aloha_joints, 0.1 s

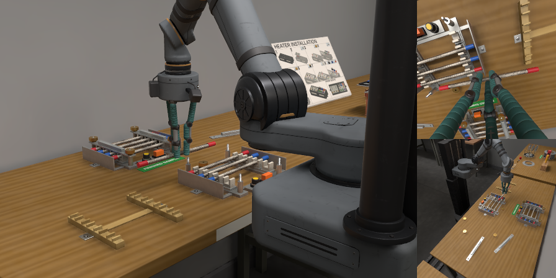R joints -15 33 33 98 -14 57 -60, 582 -79 96, 1 1 -100, -44 90 0, 19. Torso joints 740. Base. Camera -301 732 487, 66 -69 -29, -72 -69 -1
[-0.261, 0.583, 0.583, 1.704, -0.250, 0.986, -1.050, 0.15, 0.740, 0.000, 0.000, 0.000]

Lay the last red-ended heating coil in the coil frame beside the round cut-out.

[-0.193, 0.648, 0.519, 1.828, -0.234, 0.931, -1.184, 0.00, 0.740, 0.000, 0.000, 0.000]
